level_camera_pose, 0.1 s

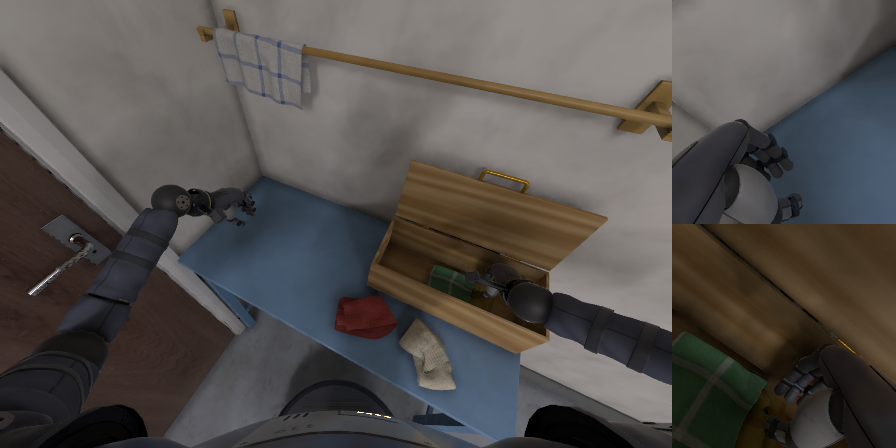R 408 656 290, 3 100 6, 45 -7 89, 23, tips 15 28 124, 21 66 125, 4 66 126, -13 65 122, -28 68 109. L -264 577 474, 14 99 8, -45 14 -88, 25, tips 15 -27 124, 21 -67 125, 4 -66 125, -13 -67 121, -27 -69 109. Base. Head 0 52. Camera 720, 0 79 61, 100 0 0
R602664322503600506545493589023t500500500i500500500m500500500r500500500l500500500 L434644369514599508455514412025t500500500i500500500m500500500r500500500l500500500 B500500500 E500500

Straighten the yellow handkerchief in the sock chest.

R602665322t500499500i500499500m500500499 Li500499500r500501500
